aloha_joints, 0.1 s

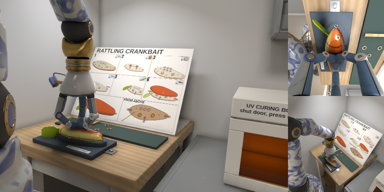R joints -4 5 -26 130 3 46 47, 355 -116 42, -1 0 -100, 32 -95 0, 0, tips 0 -8 132, 7 2 133, -6 2 133. Torso joints 449. Camera -202 -135 229, 95 -26 -18, -26 -97 4
[-0.067, 0.085, -0.458, 2.266, 0.049, 0.806, 0.826, 0.00, 0.000, -0.008, 0.132, 0.007, 0.002, 0.133, -0.006, 0.002, 0.133, 0.449]

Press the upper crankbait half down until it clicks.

[-0.062, 0.118, -0.456, 2.281, 0.070, 0.770, 0.806, 0.00, 0.000, -0.006, 0.131, 0.001, 0.000, 0.131, -0.001, 0.000, 0.131, 0.448]
